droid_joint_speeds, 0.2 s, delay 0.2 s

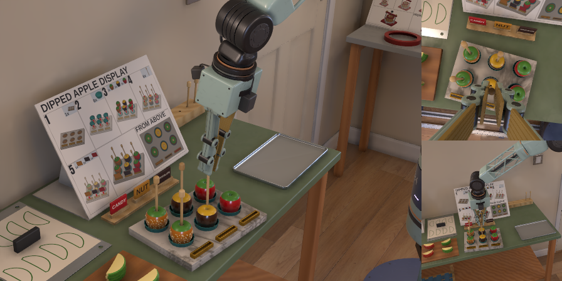R joints -37 35 90 -14 51 75, 748 452 189, 18 -11 -98, -50 -87 0, 12. Torso joints 39. Base. Camera 687 1727 918, 4 -88 -47, -100 -6 3

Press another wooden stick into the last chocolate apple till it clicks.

[-0.01, 0.01, 0.03, -0.05, -0.05, 0.05, 1.00, 0.000, 0.000, 0.000, 0.00]
